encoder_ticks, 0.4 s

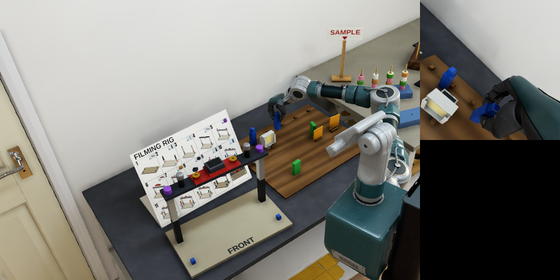R joints 105 63 -110 77 83 -47 23, 659 -409 875, 4 0 -100, 100 -8 4, 16, tips 15 29 124, 24 60 125, 6 61 125, -10 40 58, -21 40 53. Torso joints 558. Base. Camera -286 852 2085, 57 -52 -64, -73 -67 -11
3238,2766,796,2923,2998,1510,2313,16,15,29,124,24,60,125,6,61,125,-10,40,58,-21,40,53,558,0,0,2048

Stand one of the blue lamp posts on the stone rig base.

3319,2891,815,3157,3022,1432,2236,2,17,53,116,22,46,120,5,49,120,-10,42,57,-21,41,51,559,0,0,2048
